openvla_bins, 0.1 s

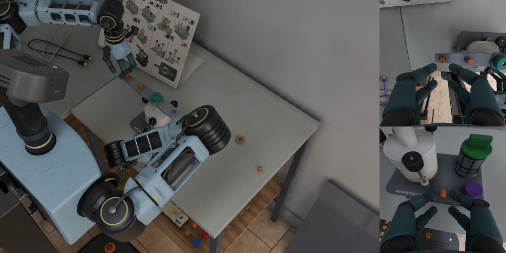R -114 65 1349, 39 -5 92, 83 45 -33, 22, tips 18 -19 131, 19 19 131, -19 19 131, -19 -19 131. L -223 -185 1343, 0 59 80, 75 53 -40, 20, tips 19 19 131, 19 -18 131, -19 -18 131, -19 18 131. Base. Camera 1230, 0 -59 -81

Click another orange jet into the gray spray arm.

129 129 131 128 128 128 48 128 128 128 128 128 128 128 128 128 128 128 128 128 128 128 128 128 128 47 128 128 128 128 128 128 128 128 128 128 128 128 128 128 128
